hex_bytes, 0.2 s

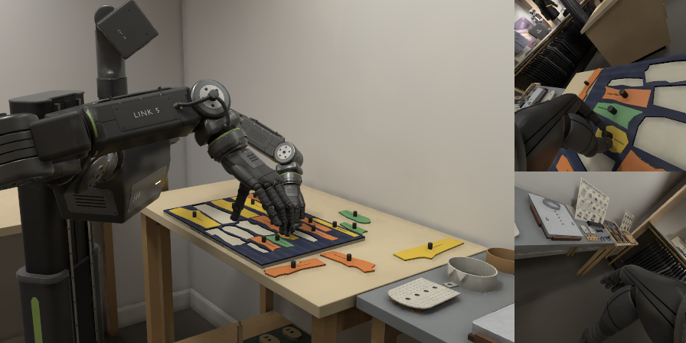R 5 310 930, 0 100 0, 86 0 -51, 81, tips 13 -10 103, 18 89 104, 3 90 105, -11 90 102, -24 88 86. L 78 548 1570, 1 100 0, -4 0 100, 6, tips 12 -27 105, 13 -52 106, 5 -37 62, -8 -34 55, -18 -33 49. Base. Camera 1432, 0 24 97, 100 0 0

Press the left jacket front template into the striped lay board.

8008008008008008000008008008008008008008008008008008008008008008007FA7FB679800800800CE67FF84F8007F47B28008008008008008008007FD80080D800800800
